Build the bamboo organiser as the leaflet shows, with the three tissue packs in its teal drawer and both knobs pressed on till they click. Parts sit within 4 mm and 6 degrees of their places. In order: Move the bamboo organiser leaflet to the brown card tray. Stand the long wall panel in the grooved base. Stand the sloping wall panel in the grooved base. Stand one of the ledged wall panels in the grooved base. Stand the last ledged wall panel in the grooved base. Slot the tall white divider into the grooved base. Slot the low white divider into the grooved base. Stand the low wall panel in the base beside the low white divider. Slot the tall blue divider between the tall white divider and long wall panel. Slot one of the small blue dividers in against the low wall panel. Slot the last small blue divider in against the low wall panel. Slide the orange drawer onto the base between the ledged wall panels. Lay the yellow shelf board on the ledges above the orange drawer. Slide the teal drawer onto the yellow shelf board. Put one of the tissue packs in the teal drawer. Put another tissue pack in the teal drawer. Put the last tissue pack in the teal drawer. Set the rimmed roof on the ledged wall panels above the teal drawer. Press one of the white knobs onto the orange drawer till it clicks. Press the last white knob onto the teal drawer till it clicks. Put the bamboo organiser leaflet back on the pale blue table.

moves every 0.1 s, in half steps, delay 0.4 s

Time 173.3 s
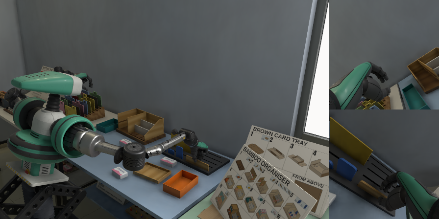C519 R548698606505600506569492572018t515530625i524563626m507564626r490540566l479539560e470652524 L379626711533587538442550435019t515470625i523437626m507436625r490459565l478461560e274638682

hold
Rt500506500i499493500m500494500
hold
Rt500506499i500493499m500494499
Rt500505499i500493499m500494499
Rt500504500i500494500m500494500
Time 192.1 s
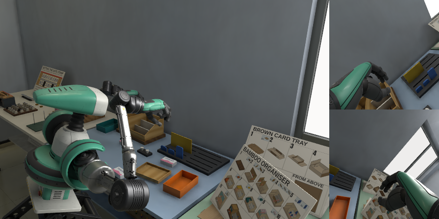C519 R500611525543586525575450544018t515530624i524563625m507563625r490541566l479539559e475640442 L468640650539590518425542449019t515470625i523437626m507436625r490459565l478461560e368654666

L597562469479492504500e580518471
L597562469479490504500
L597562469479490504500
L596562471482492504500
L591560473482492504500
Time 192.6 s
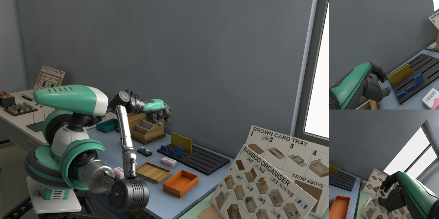C519 R500611525543586526575450544018t515530624i524563625m507563625r490541566l479539559e475640442 L493656641533594504427528437019t515470625i523437626m507436625r490459565l478461560e394662663

L583558475483492502500
L566552480486494501500
L549546486490496501500
L526532494
L512518500497498498500
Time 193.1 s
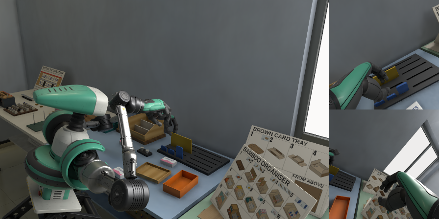C519 R500611525543586525575450544018t515530624i524563625m507563625r490541566l479539559e475640442 L516671633528595490431513428019t515470625i523437626m507436625r490459565l478461560e413666652

L502508501
hold
hold
hold
hold
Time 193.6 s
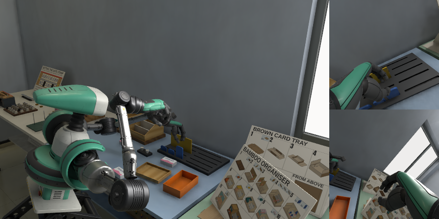C519 R500611525543586526575450544018t515530624i524563625m507563625r490541566l479539559e475640442 L525680630527595485433507426019t515470625i523437626m507436625r490459565l478461560e420669646

L499512497
L498526495502502501500e493506505
L498544492
L497548494
L497542494501500498500
L498526499
L498512499
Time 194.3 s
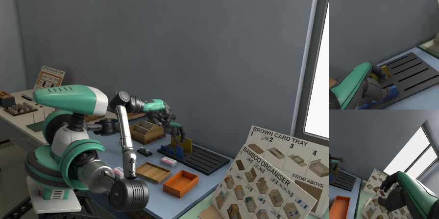C519 R500611525543586526575450544018t515530624i524563625m507563625r490541566l479539559e475640442 L525683629528595485433508426019t515470625i523437626m507436625r490459565l478461560e420670646

L500502500
hold
hold
hold
hold
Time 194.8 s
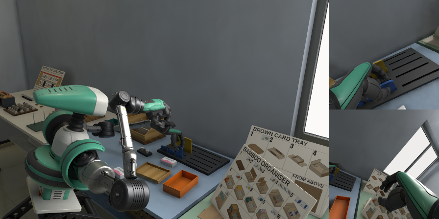C519 R500611525543586526575450544018t515530624i524563625m507563625r490541566l479539559e476640442 L525692629528595486433509427019t515470625i523437626m507436625r490459565l478461560e417674646

L501500498
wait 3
Lt500494500i500505500m500505500
hold
Lt500494500i500506500m500506500
Lt500494500i500506500m500506500
Lt500495500i500506500m500506500
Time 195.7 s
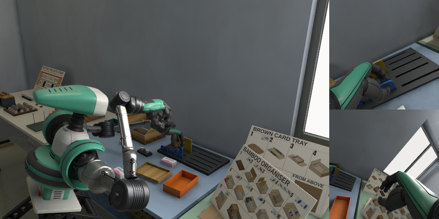C519 R500611525543586526575450544018t515530624i524563625m507563625r490541566l479539559e476640442 L525692628528595485433509427018t515470625i523437626m507436625r490459565l478461560e418674646

Li500506500m500506500
Lt500495498i500503499m500502499
Lt501489495i499504497m499503497r500500498l501499498
Lt502483493i498505496m499505496r500500497
Lt502484494i498506497l501499497
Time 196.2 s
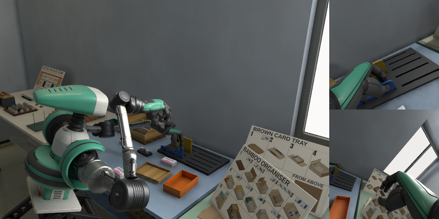C519 R500611525543586526575450544018t515530624i524563625m507563625r490541566l479539559e476640442 L525692628528595485433509427003t515463625i524445626m507445626r490459565l478461560e418674646

Lt501486496r500500497
Li499508498l500500498 E502500
Lr500500497l500500498 E519500
E549500
Lr499500497l500499498 E582500
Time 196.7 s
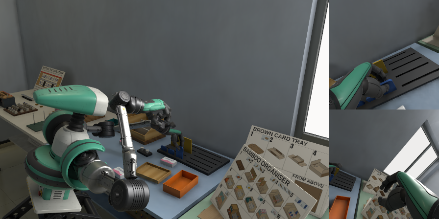C519 R500611525543586526575450544018t515530624i524563625m507563625r490541566l479539559e476640442 L525692628528595485433509427001t515461624i524445625m506445625r490459563l479460557e418674646

E604500
Lr500499497l500499498 E605500
E583500
Lt502486495i498508497l500499498
Lr499499499
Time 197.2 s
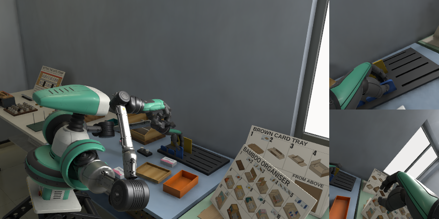C519 R500611525543586526575450544018t515530624i524563625m507563625r490541566l479539559e476640442 L525692628528595485433509427001t515461625i524445626m506445625r490459559l479459554e418674646

hold
hold
hold
hold
hold
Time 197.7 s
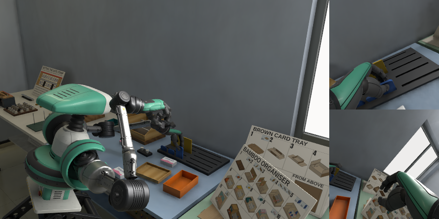C519 R500611525543586526575450544018t515530624i524563625m507563625r490541566l479539559e476640442 L525692628528595485433509427001t515461625i524445626m506445625r490458556l478458551e418674646

L500494500
L500490500
L500480500
L499472498
L500454500
L498438501
L498422504e515460502
L495414510500496500500e514454503
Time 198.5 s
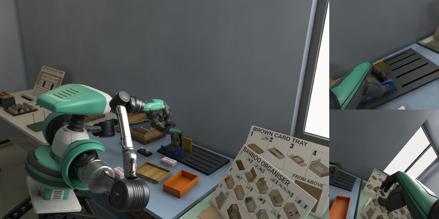C519 R500611525543586526575450544018t515530624i524563625m507563625r490541566l479539559e476640442 L525690628528595485433509427001t515461625i524445626m506445625r489458556l478458551e418674646

L486416527500492500500
L476426542500488500500
L466444564500482500500
L459460580500476500500
L453474593498472501500
